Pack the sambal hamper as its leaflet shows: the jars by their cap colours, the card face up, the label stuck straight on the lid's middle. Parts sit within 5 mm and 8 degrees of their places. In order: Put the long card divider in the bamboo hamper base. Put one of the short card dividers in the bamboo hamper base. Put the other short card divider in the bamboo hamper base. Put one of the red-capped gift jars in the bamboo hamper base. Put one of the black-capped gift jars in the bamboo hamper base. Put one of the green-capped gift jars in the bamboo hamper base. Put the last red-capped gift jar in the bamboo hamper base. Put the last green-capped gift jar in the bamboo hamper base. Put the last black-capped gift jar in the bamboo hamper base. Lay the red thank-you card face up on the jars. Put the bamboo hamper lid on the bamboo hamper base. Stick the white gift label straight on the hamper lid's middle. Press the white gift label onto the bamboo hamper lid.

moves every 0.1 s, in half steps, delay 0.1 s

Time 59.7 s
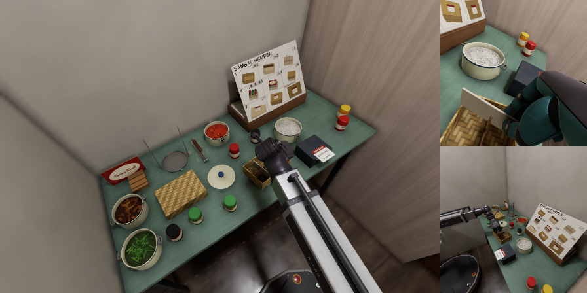C551 R537683382489596524588498547000t515539622i524554621m506553624r492529569l483531561e528639330

hold
hold
R500516500501496498500
R500530500502492497500
R500534500504492498500
R500528500
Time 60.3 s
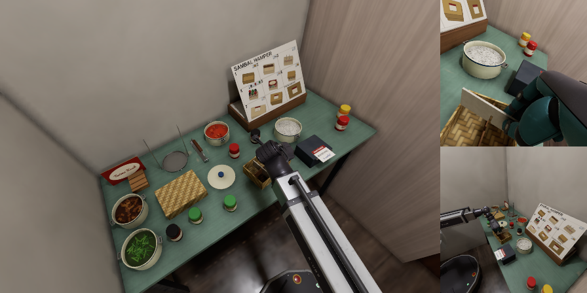C551 R537686382489596525587497549000t515539622i524554621m506553624r492529569l483531561e528642329

R500520500501498498500
R499516502
R500510503500492500500
R502506504500484500500
R505504504500482500500
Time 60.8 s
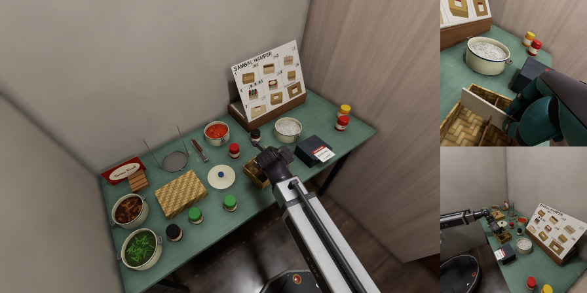C551 R537691382489596526585496553000t515539622i524554621m506553624r492529569l483531561e529647328

R503502502500482500500
R503502502500482500500
R502504504500484500500
R502510504
R500516500
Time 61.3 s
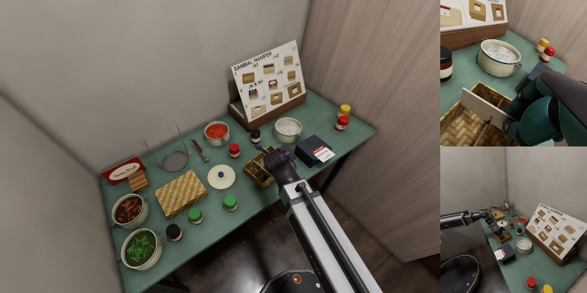C551 R538692383485596523575495566000t515539622i524555621m506553624r492529569l483531561e535648326

R500522500
R499526502
R499528502
R499530502
R499532502
